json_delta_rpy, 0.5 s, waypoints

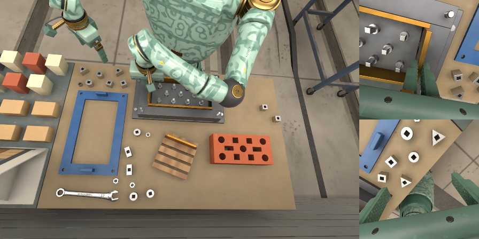R 392 -264 139, 0 0 -100, -29 -96 0, 110. L 415 -20 101, 1 0 -100, 38 -93 0, 7. Base. Camera 699 166 691, -33 -4 -94, -40 91 10

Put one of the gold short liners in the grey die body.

{"right": {"position": {"x": 0.0, "y": -0.8, "z": -0.4}}, "left": {"position": {"x": 1.2, "y": -0.4, "z": -25.5}, "rotation": {"roll": -0.1, "pitch": -0.2, "yaw": 0.1}, "grip": 0.00}, "base": {"forward": -0.3, "left": 0.0, "turn_left": 0.0}}
